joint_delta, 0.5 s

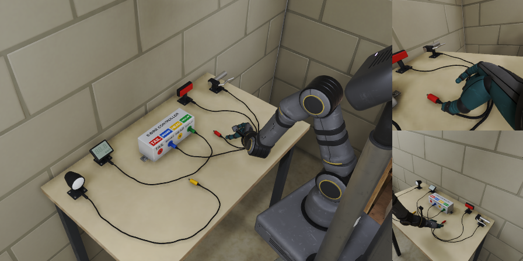R joints -13 19 3 140 53 -46 45, 489 18 48, 75 24 -62, 31 -95 0, 31, tips 12 9 105, 13 69 105, 5 36 62. Torso joints 525. Base. Camera -270 753 1067, 58 -43 -69, -59 -81 1

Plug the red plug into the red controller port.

R459598517370682452419490t500507499i499493500m500500500 B500500500
